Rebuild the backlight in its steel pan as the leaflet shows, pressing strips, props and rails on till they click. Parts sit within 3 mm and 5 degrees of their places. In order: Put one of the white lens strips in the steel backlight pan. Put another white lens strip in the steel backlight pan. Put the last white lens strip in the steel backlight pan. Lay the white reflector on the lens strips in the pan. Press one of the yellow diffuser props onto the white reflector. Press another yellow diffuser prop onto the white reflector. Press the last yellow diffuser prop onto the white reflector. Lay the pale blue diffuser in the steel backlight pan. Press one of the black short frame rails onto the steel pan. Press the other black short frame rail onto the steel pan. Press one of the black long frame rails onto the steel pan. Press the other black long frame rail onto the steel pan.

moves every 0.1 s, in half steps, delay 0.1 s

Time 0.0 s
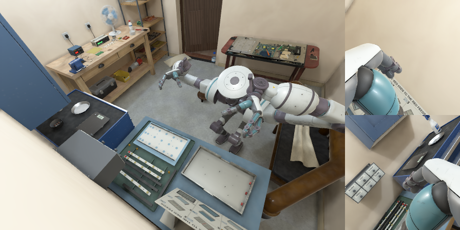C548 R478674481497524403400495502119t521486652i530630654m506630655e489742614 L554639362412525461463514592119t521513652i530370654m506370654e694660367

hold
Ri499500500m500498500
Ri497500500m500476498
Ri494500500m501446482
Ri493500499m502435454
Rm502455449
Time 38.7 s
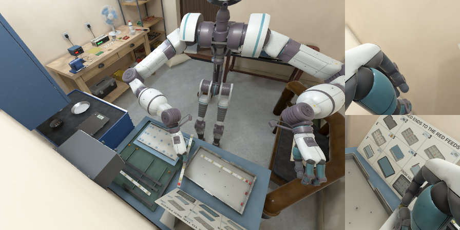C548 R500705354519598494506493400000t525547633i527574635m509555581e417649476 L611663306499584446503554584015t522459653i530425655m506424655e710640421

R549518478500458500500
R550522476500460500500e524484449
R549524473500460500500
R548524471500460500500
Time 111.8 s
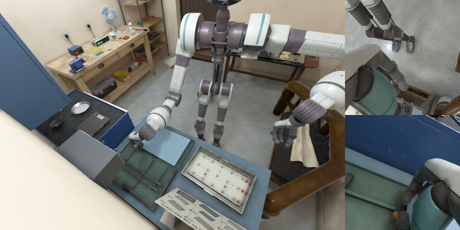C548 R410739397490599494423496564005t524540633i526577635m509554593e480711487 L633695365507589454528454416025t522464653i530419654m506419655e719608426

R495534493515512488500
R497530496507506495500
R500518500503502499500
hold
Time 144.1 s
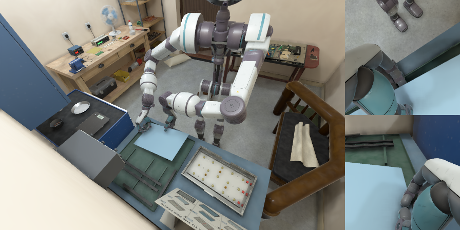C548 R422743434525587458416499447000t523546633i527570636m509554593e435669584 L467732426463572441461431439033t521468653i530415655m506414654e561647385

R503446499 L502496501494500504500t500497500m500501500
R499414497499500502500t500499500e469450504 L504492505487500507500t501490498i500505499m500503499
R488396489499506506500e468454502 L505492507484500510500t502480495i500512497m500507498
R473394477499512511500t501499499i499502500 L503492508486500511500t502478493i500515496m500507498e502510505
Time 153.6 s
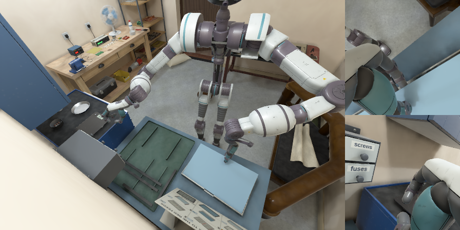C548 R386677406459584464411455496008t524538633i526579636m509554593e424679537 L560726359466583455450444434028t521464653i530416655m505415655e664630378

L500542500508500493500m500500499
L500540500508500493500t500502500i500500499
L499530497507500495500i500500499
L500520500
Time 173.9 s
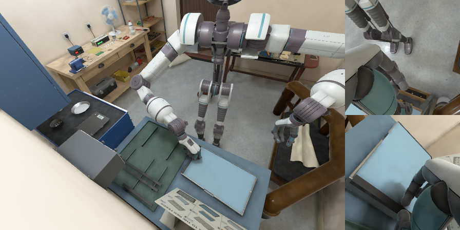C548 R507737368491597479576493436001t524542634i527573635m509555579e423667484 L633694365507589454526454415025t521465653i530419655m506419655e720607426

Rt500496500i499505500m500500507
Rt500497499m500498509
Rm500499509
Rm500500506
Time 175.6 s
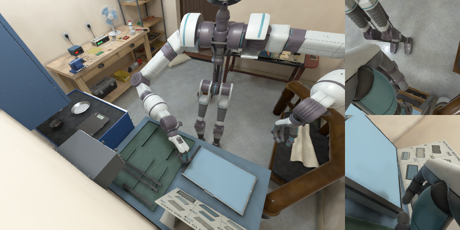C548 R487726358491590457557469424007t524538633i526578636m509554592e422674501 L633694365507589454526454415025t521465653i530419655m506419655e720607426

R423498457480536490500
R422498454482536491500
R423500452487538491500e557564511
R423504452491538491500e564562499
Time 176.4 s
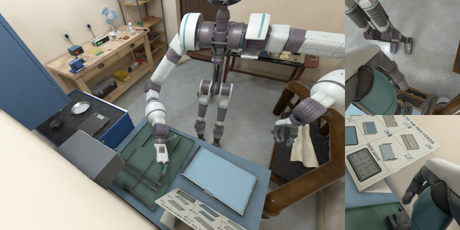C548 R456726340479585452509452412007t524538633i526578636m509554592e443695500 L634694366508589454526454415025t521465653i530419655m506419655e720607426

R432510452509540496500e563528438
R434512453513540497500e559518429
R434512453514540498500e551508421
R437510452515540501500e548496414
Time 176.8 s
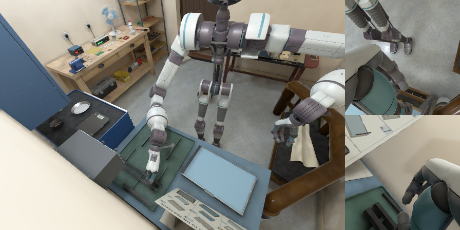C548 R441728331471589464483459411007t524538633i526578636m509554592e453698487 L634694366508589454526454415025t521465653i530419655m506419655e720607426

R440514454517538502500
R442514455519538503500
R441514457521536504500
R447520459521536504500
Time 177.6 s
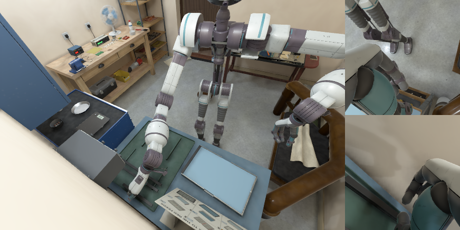C548 R419737318462593501445479419007t524538633i526578636m509554592e466686453 L634695365508589454526454415025t521465653i530419655m506419655e720607426

hold
hold
hold
hold
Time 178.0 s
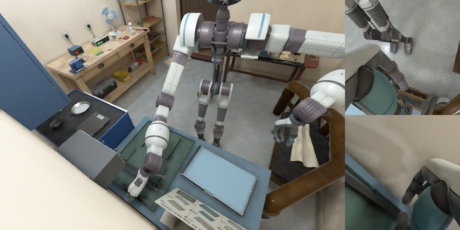C548 R419738318462592502444479420007t524538633i526578636m509554592e467686453 L634694366508589454526454415025t521465653i530419655m506419655e720607426

hold
R499502497
hold
hold
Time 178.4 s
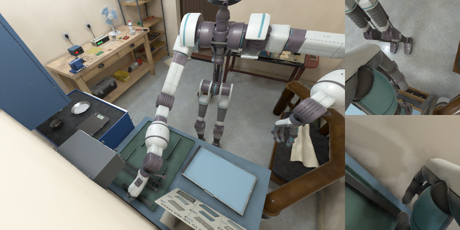C548 R419738318462592502444479420007t524538633i526578636m509554592e467686452 L634694365508589454526454415025t521465653i530419655m506419655e720607426

hold
R500512500
R500524500
R500530500
R500524500
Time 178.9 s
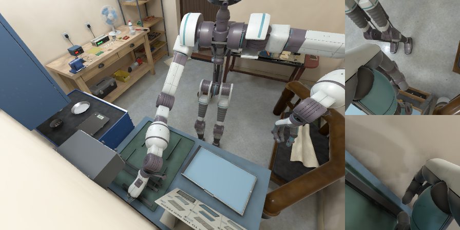C548 R419741318462592502444479420007t524538633i526578636m509554592e468686452 L634694365508589454526454415025t521465653i530419655m506419655e720607426

hold
hold
hold
Rt500504500i500496500
R500502500t500505500i500495500
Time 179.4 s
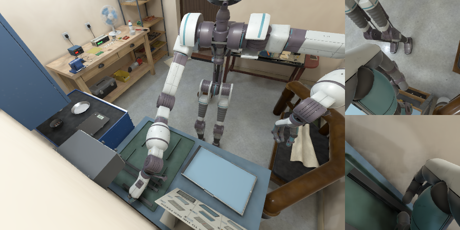C548 R419743317462592502444479420007t524538633i526577636m509554592e468686452 L634694365507589454526454415025t521465653i530419655m506419655e720607426

Ri501495500
Rt500503500i501495500
Rt500500499i500498499
Rt501504498i501495497m500500497
Rt501507496i501492495m500499496
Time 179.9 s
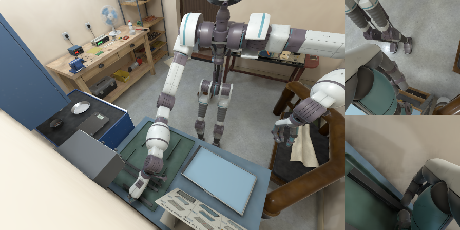C548 R419743317462592502444479420001t524542633i527572636m509554592e468686452 L634694365508589454526454415025t521465653i530419655m506419655e720607426

Rt502508496i502492495m500500496
R500496500t502510496i502490495m500500496
R500490500m500500496
R500480500t501510496m500500496
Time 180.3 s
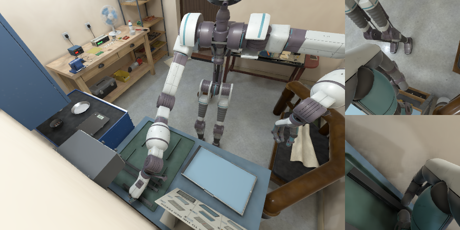C548 R419743317462592502444479420001t524542633i527572635m509554587e468686452 L634694365508589454526454415025t521465653i530419655m506419655e720607426

R500470500m500500496
R500472500
R500484500m500500496
hold
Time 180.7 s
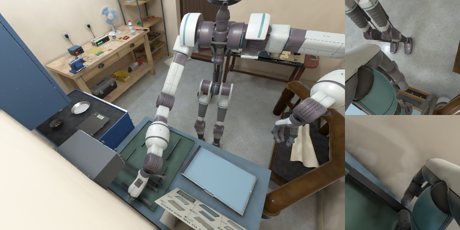C548 R419738318462592502444479420001t524542633i527572636m509554582e467686453 L634694365507589454526454415025t521465653i530419655m506419655e720607426

hold
Rm500502499
hold
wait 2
R499498502
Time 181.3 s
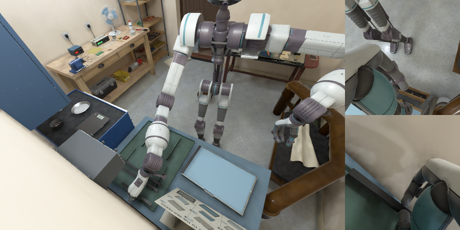C548 R419738318462592502444479420002t524542633i527572636m509556579e467686452 L634694365507589454526454415025t521465653i530419655m506419655e720607426

hold
hold
hold
R520472513488492496500e480524544
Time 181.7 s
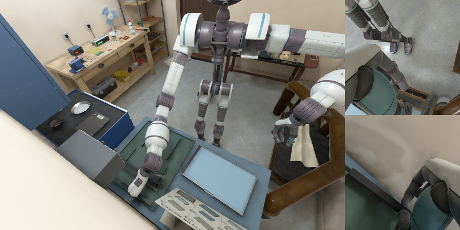C548 R419738318462592502444479420002t524542633i527572636m509556579e467686453 L634694365508589454526454415025t521465653i530419655m506419655e720607426

R543444526474484494500e469546583
R554432539468478493500
R557432538467478490500
R562440536468476493500
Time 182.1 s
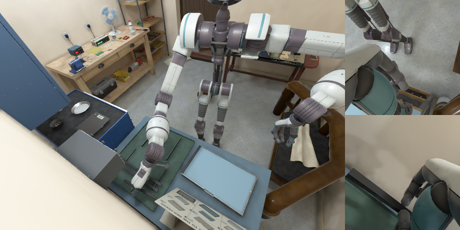C548 R429725323467592480453465419002t524542633i527572636m509556579e461695470 L633694366507589454526454415025t521465653i530419655m506419655e720607426

R570448531470476494500
R577454530471474496500
R587454528470472498500
R596462527472470502500e498524566
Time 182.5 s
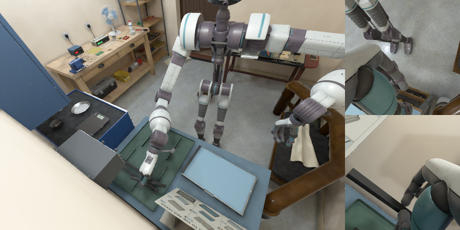C548 R444715327474586456466449421002t524542633i527572636m509556579e460702486 L634694365507589454526454415025t521465653i530419655m506419655e720607426

R605470522475470505500e501520555
R611478516480470508500e504516540
R614488513486470511500e508514529
R616494505489472512500e506508514
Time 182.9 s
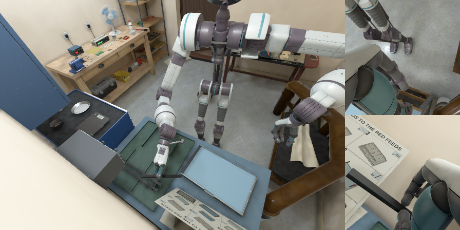C548 R466709330480578440485437424002t524542633i527572636m509556579e461706494 L634694366508589454526454415025t521465653i530419655m506419655e720607426

R616498501493472514500e504502502
R615506498499472515500
R617510494503474515500
R615514491507474517500
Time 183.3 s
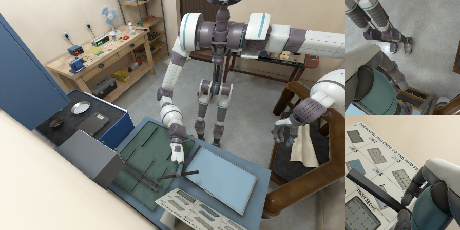C548 R489710330483574435506435424002t524542633i527572636m509556579e462706493 L634694365508589454526454415025t521465653i530419655m506419655e720607426

R616516487510474516500
R611518485512476517500e491474444
R612520483514476516500
R611520480518476518500
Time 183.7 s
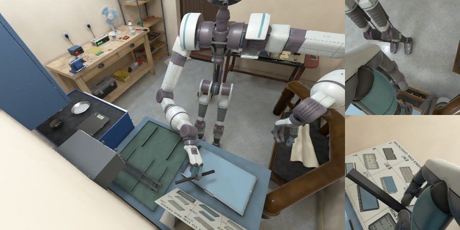C548 R512713326483577438526443422002t524542633i527572636m509556579e462702482 L634694365508589454526454415025t521465653i530419655m506419655e720607426

R612522478521476515500
R611524476523476516500
R610524473523476516500
R609522470526476515500
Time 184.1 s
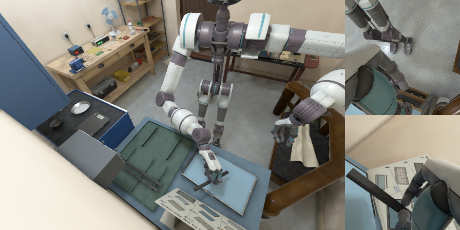C548 R534719322483583447545459421002t524542633i527572636m509556579e466695465 L634694365508589454526454415025t521465653i530419655m506419655e720607426

R611522471529476514500e536440393
R608520469529476514500
R606520468531476514500
R604520468532478512500
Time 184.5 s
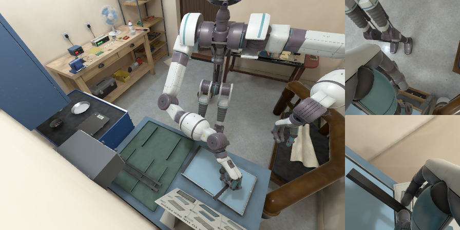C548 R556724316481590461561480424002t524542633i527572636m509556579e476683444 L633694365508589454525454415025t521465653i530419655m506419655e720607426

R604518468532478512500
R603520469532478512500e595420405
R597520468530478511500e594398404
R572530474521484506500e575406424
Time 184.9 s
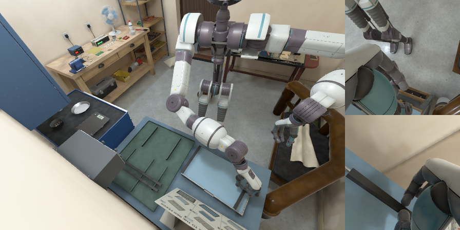C548 R576728311477595478573502432002t524542633i527572636m509556579e494667425 L634694365508589454526454415025t521465653i530419655m506419655e720607426

R542542483514492503500e556434452
R516536495e528472481
hold
hold
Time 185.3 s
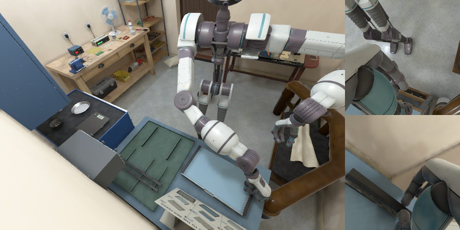C548 R582734308476596483575507435001t524542633i527572636m509556579e502658418 L634694365507589454526454415025t521465653i530419655m506419655e720607426

R499500502501498498500
R500502500
hold
hold
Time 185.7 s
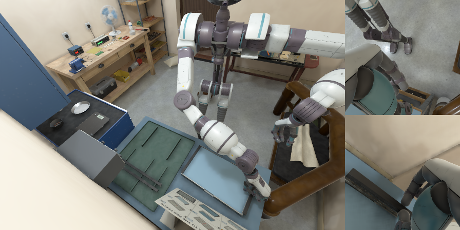C548 R582734309477596483576507435001t524542633i527572636m509556579e502659419 L634694365508589454526454415025t521465653i530419655m506419655e720607426

hold
R499506502501502503500
R499510502
R502514501
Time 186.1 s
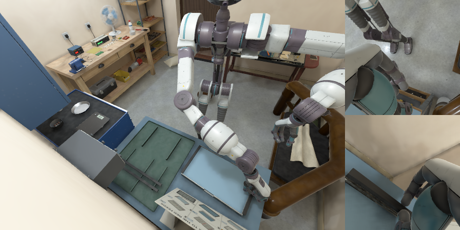C548 R582735309476596484575508435001t524542633i527572636m509556579e503659419 L633694365508589454526454415025t521465653i530419655m506419655e720607426

R502512501502500501500
R499510502501500498500
R494506504497500496500
R490504506492500489500
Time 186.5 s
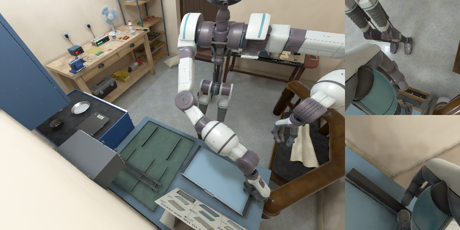C548 R581737309477596484575507435001t524542633i527572636m509556579e503660419 L634694365507589454526454415025t521465653i530419655m506419655e720607426

R492502507487500482500e450514515
R493504505482500478500t502512494i501491496e440510517
R494502504483500476500e444516521
R496504503488500483500
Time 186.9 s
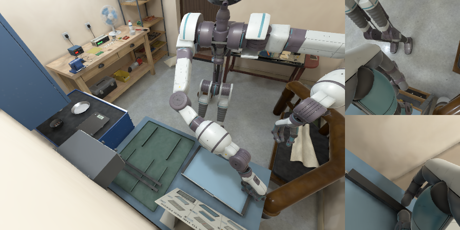C548 R581737309490596474575490435001t523542633i527572636m509556579e492663423 L634694365507589454526454415025t521465653i530419655m506419655e720607426

Ri502490495
hold
hold
R500500500t502507497i501493497
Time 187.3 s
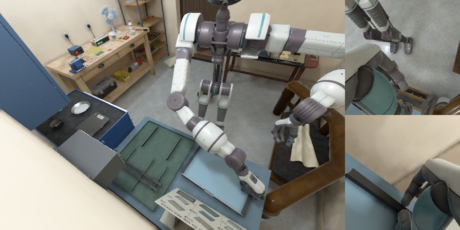C548 R581738309493596472575487435001t523543633i527572636m509556579e491664424 L634694366507589454526454415025t521465653i530419655m506419655e720607426

Rt500502499i500498499
R500498500504498506500t500499500i500501500
R502496501506498510500t501502500i501497499m500498514
R502494501506498510500t501505499i501493497m500498512
R502498501i501494497m500500505
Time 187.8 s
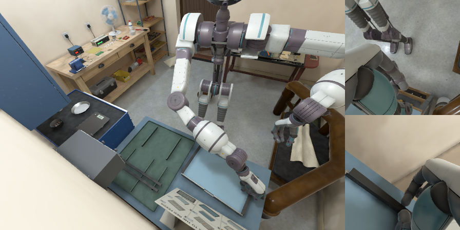C548 R581737310489596474576491436000t523543633i527573637m509554587e492662422 L633694365508589454526454415025t521465653i530419655m506419655e720607426

Rt501505498i501493497m500501497
R500500500t501506497i501493496m500500496
R500506500m500500496
R500514500t501505498i501494497m500500496
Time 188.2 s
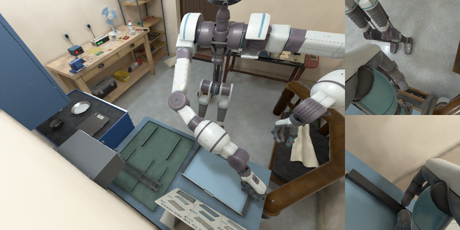C548 R581737310488596475576493436000t523543634i527572637m509554586e493662422 L633694365508589454526454415025t521465653i530419655m506419655e720607426

R500522500i501493497m500500496
R498528499t502507497i502492496m500500496
Rt502508497
Rt503509497i502491495m500501497
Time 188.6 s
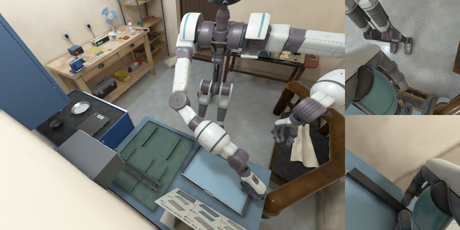C548 R581738309488596475576492436001t523542632i527572636m509555581e494662422 L633694366508589454525454415025t521465653i530419655m506419655e719607426

R497512501t503510497i502490495
R499502502i502489495
R499494502t503510497
R501488503
